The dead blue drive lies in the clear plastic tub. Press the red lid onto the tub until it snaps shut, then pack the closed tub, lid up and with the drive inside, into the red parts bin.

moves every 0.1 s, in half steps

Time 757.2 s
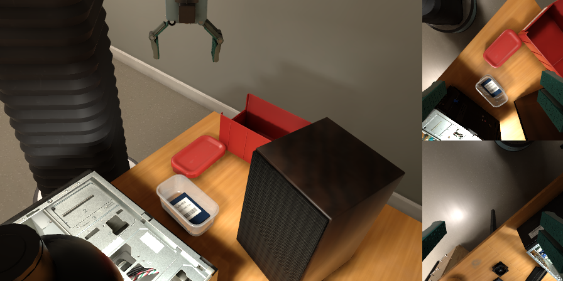C542 R345583359500600500600500509120e339545415 L493595426500600500600500510120e500495468

hold
L502500501500498500500
L510498503498492499500
L525496507499482498500
L543496511497470495500
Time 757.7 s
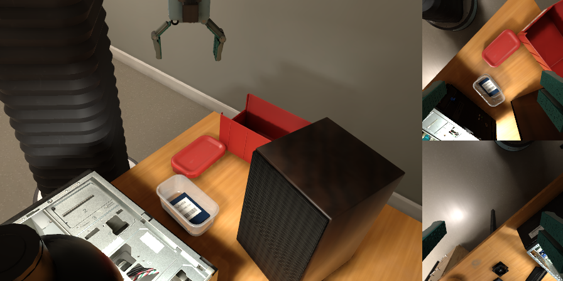C542 R344583358500600500600500509120e339544415 L496595427500600499599500516120e502497471

L560498516496456493500
L571502521494444490500
L580510527492430490500
L582520534493420488500
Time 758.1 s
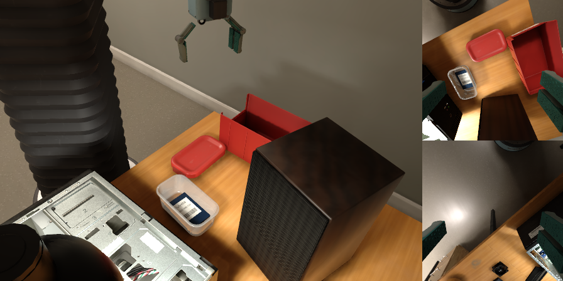C542 R345583358500600500600500509120e339544415 L509595430506600496586497551120e509507485

L578534540493408488500
L567548543495402488500e512624557
L547562540496396491500e497636541
L527572532496394491500
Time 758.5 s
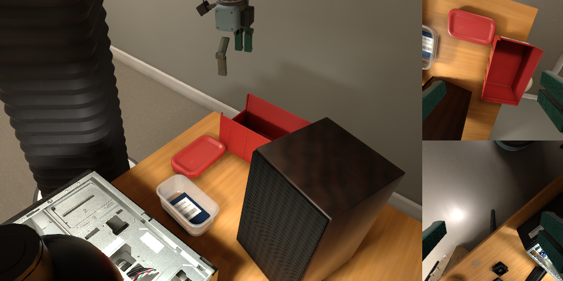C542 R345583359500600500600500509120e339544415 L523605438513599499534497594120e512533497

L504576516496398491500
L482572497496402491500
L461566483498410493500
L445556473500420494500
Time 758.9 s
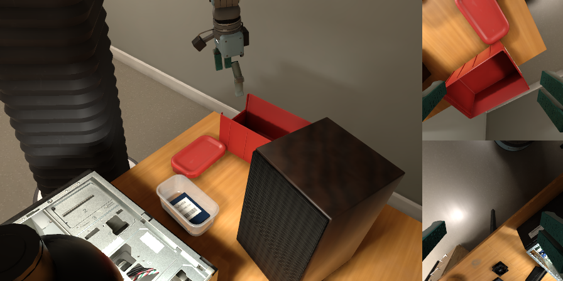C542 R345583359500600500600500509120e339545415 L521619439515599506466499594120e503561495

L436546466502428494500
L436532462501440496500
L441520466501454496500
L453512473501466498500
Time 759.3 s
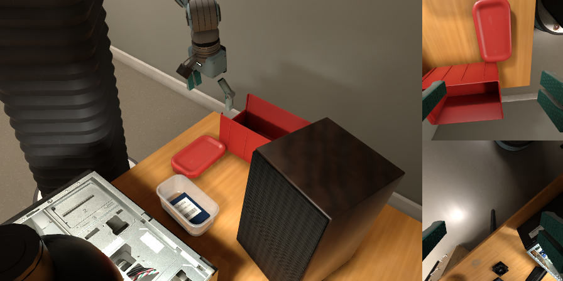C542 R345583358500600500600500509120e339545415 L508627432513598514429499571120e490577483

L470506482501478498500
L486502492
hold
L500500500
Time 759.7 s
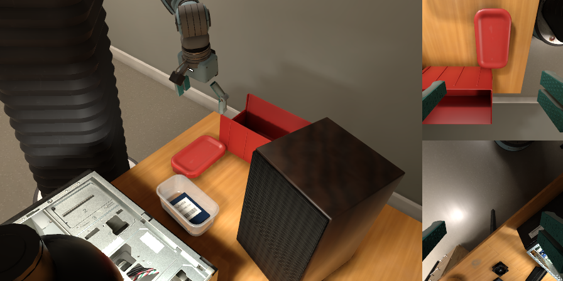C542 R345583358500600500600500509120e339545415 L504627429512598515422500563120e486579479

hold
hold
R498504499 L500504500
R498514499e500514500 L499514502e501512502
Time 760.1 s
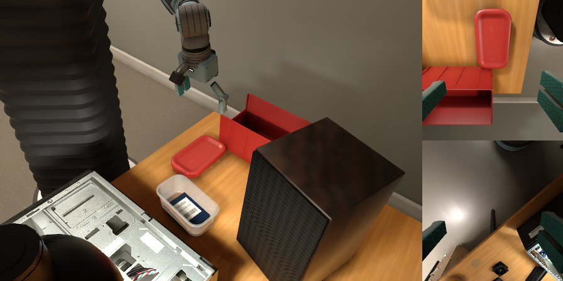C542 R345583358500600500600500509120e339545415 L504628429512598515423500563120e486579479

R499528502e500530500 L499528502e501528502
R499542502e500544500 L500542500e501542502
R500552500e500550500 L501552498e498548499
R500552500e500548500 L501550498e498548501
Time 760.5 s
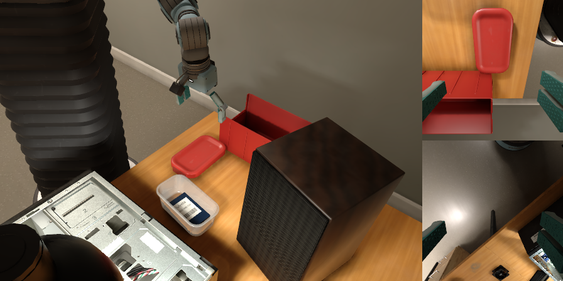C542 R344592359500600500600500509120e339553416 L504636429512598515423500563120e486587479

R500546500e500546500 L500544500e499544502
R500540500e500542500 L498540499e501542502
R500538500e500542500 L499540502e502542501
R499542502e500544500 L500542500e502544501
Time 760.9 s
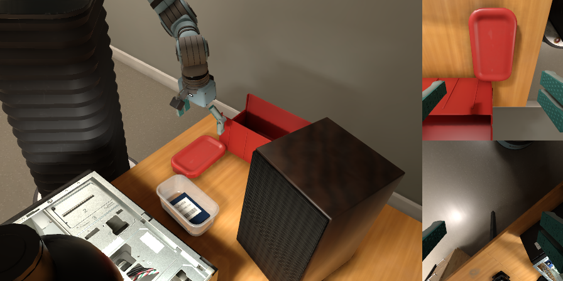C542 R345601358500600500600500509120e339562416 L504645429512598515423500563120e486596479

R499546502e500546500 L500546500e500546500
R500544500e500544500 L500544500e500544500
R500542500e500542500 L500542500e501544502
R500542500e500542500 L500542500e502544501
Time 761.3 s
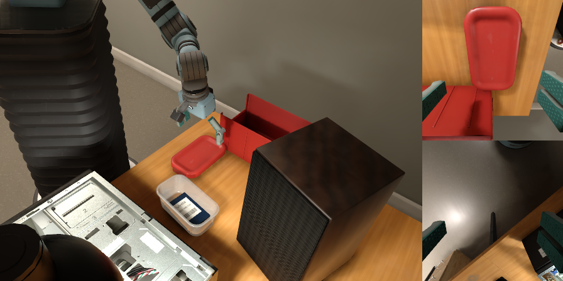C542 R345610359500600500600500509120e339571416 L504655429512598515423500563120e486605479

R500536500e501540498 L500536500e504542501
R500522500e501528498 L500522500e506532502
hold
hold
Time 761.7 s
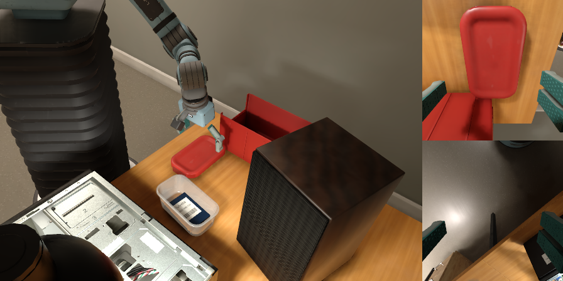C542 R345616358500600500600500509120e339577415 L504660429512598515423500563120e487612479

hold
L498502501
hold
L500504500500500500490
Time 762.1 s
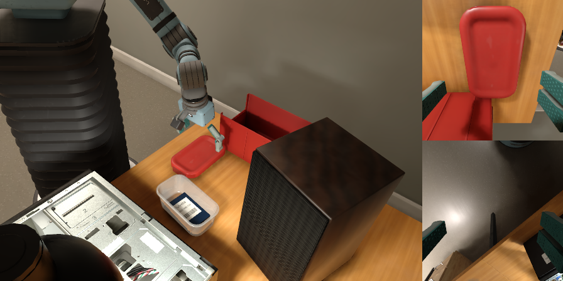C542 R345616359500600500600500509120e339577415 L504660429512598515423500563120e486612479

L498514499
L498528499
L496544499
L496554499
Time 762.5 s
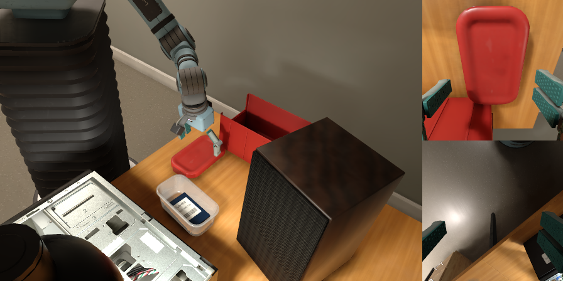C542 R345616359500600500600500509120e339577415 L504665429512598515423499563110e484613479

L498552499
L498544499
L498532499
L500522500
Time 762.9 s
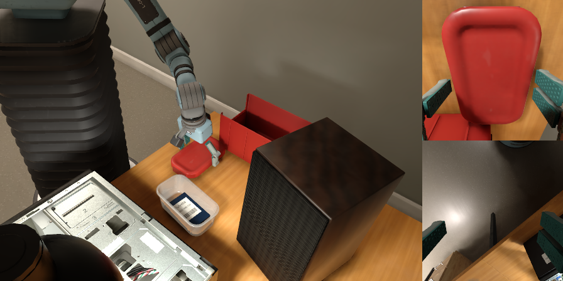C542 R345616358500600500600500509120e339577415 L503675429512598516423499563110e481616478

L500512500
L500504500
hold
L500500500500500500483
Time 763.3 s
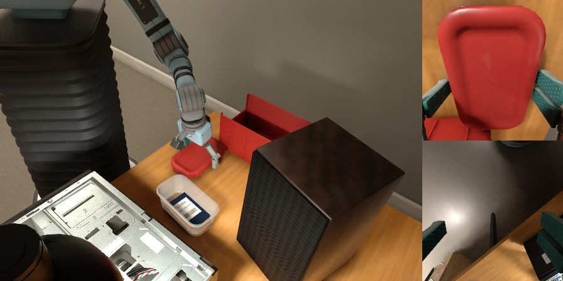C542 R345616359500600500600500509120e339577415 L503676429512598515423500563110e480616478

hold
hold
hold
hold
hold
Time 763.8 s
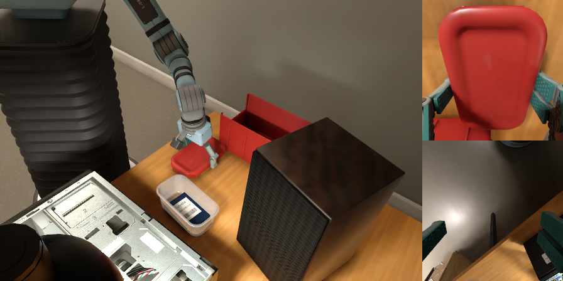C542 R345616359500600500600500509120e339577415 L503676429512598515423500563097e480616478

L500500500500500500495
hold
hold
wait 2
L498486499500506500500
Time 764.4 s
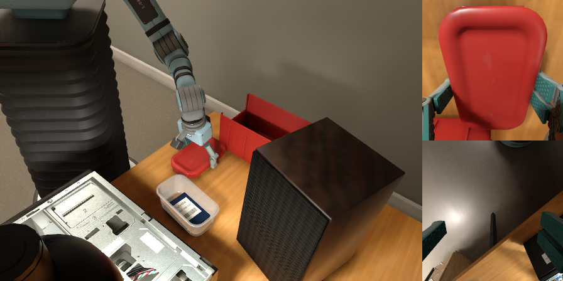C542 R345616359500600500600500509120e339577415 L503676429512598515423500563097e480616478

L497470497500514500500
L496454491500526500500
L496448484500538500500
L495450478500548500500
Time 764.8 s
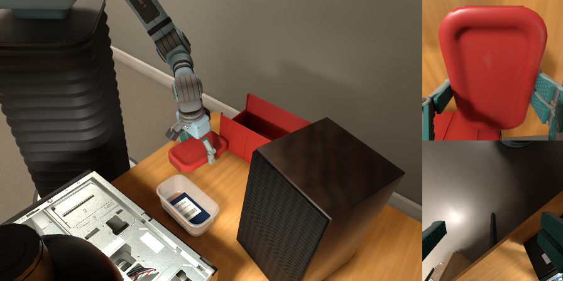C542 R345616359500600500600500509120e339577415 L503668427515598512435501576097e482615479

L497456472502554501500
L497468466502556501500
L498478462500556500500
L497484458500558500500
